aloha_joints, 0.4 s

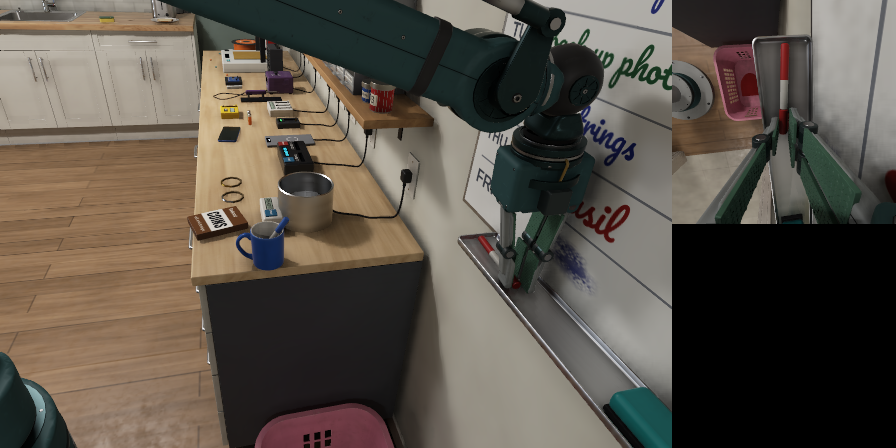R joints 49 22 108 1 85 91, 604 -650 248, 7 -6 -100, 63 -77 9, 15. Torso joints 21. Camera -29 -674 676, 73 42 -54, 52 -85 5
[0.854, 0.378, 1.888, 0.019, 1.478, 1.594, 0.09, 0.021]

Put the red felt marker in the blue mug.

[0.852, 0.356, 1.863, 0.012, 1.478, 1.593, 0.00, 0.021]
